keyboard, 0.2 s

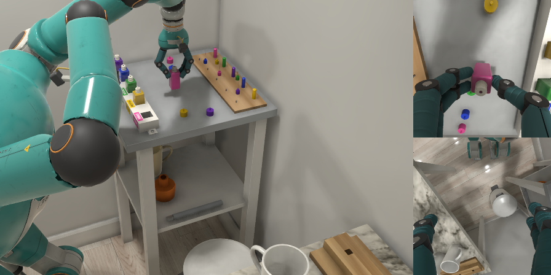R -201 605 821, 0 100 0, 0 0 100, 126, tips 0 -75 146, 12 74 147, -12 74 147. L -83 762 1330, 1 100 0, -93 1 -36, 23, tips 0 20 145, 12 -20 146, -12 -21 146. Base. Camera 847, 1 60 80, 100 -2 0

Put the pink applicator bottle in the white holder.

L> a21 r6 s42 q1 x15
